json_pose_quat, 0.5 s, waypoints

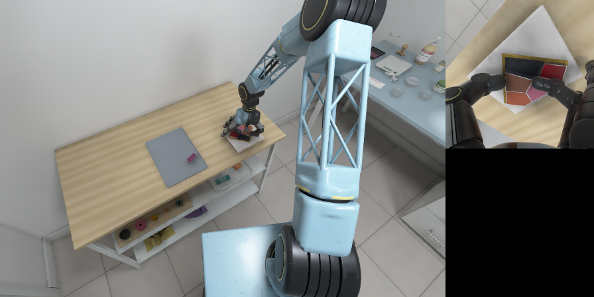R 693 -8 41, 0 0 -100, 31 95 0, 39, tips 0 -33 158, 30 111 168, 0 29 160, -30 110 168. Camera 12 194 882, 58 -7 -81, -13 -99 0
{"arm": {"position": [0.693, -0.008, 0.041], "rotation": [0.002, 0.159, 0.987, 0.000], "gripper": 0.039, "thumb": [0.000, -0.033, 0.158], "index": [0.030, 0.111, 0.168], "middle": [0.000, 0.029, 0.160], "ring": [-0.030, 0.110, 0.168]}}

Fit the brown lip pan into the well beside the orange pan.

{"arm": {"position": [0.693, -0.008, 0.039], "gripper": 0.024, "thumb": [0.000, -0.030, 0.157], "middle": [0.000, 0.025, 0.159], "ring": [-0.030, 0.111, 0.168]}}
